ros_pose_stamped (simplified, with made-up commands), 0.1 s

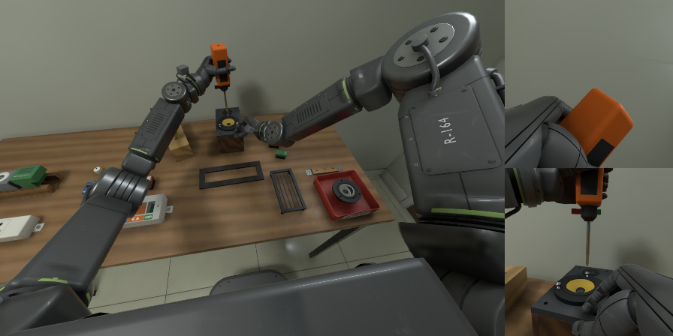R 603 -28 108, 24 66 -71, 96 -8 25, 4, tips 13 27 105, 13 52 106, 5 37 62, -8 34 55, -18 33 50. L 716 -31 297, 7 -99 7, -97 -9 -22, 26, tips 20 -3 104, 17 -44 99, 4 -38 92, -9 -36 91, -24 -43 90. Base. Camera 126 -11 522, 59 -9 -80, -15 -99 0
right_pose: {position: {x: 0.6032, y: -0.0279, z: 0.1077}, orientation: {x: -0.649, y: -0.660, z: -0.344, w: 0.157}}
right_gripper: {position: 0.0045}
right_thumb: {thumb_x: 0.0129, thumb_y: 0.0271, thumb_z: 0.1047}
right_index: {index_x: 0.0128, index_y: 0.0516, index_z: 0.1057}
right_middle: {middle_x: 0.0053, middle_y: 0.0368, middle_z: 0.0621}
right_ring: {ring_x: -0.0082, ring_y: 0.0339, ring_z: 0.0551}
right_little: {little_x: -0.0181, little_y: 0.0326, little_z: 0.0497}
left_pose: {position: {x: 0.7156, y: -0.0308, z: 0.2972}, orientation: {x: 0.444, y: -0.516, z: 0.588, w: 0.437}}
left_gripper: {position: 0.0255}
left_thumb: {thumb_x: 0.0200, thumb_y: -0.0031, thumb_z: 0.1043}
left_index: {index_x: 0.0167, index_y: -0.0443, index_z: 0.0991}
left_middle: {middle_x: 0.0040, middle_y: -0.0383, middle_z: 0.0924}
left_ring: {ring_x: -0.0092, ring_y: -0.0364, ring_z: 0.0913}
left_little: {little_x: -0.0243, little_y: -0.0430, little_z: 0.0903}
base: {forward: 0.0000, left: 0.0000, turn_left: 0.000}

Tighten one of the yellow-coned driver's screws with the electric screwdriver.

right_pose: {position: {x: 0.6029, y: -0.0277, z: 0.1011}, orientation: {x: -0.651, y: -0.660, z: -0.338, w: 0.161}}
right_gripper: {position: 0.0052}
right_thumb: {thumb_x: 0.0128, thumb_y: 0.0272, thumb_z: 0.1047}
right_index: {index_x: 0.0109, index_y: 0.0525, index_z: 0.1058}
right_middle: {middle_x: 0.0053, middle_y: 0.0368, middle_z: 0.0620}
right_ring: {ring_x: -0.0082, ring_y: 0.0340, ring_z: 0.0552}
right_little: {little_x: -0.0179, little_y: 0.0327, little_z: 0.0498}
left_pose: {position: {x: 0.7172, y: -0.0313, z: 0.2963}, orientation: {x: 0.445, y: -0.517, z: 0.587, w: 0.436}}
left_gripper: {position: 0.0103}
left_thumb: {thumb_x: 0.0132, thumb_y: -0.0101, thumb_z: 0.1050}
left_index: {index_x: 0.0168, index_y: -0.0294, index_z: 0.0913}
left_middle: {middle_x: 0.0056, middle_y: -0.0287, middle_z: 0.0821}
left_ring: {ring_x: -0.0076, ring_y: -0.0257, ring_z: 0.0812}
left_little: {little_x: -0.0170, little_y: -0.0340, little_z: 0.0850}
